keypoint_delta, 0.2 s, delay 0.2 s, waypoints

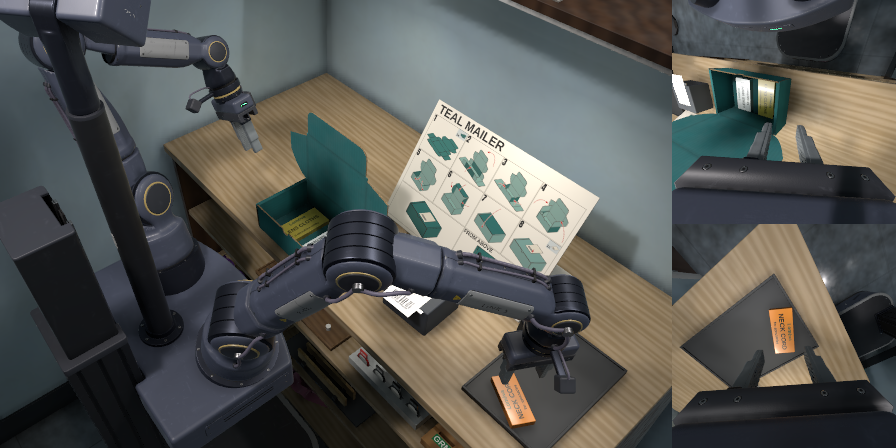R 317 930 568, -2 99 11, -98 0 -19, 57. L -196 859 1116, 34 91 -24, -59 41 70, 34. Base. Camera 1043, 0 71 71, 100 1 0

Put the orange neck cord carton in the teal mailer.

R504578502499501499499500499 L500500500501500499501500500 B500500500
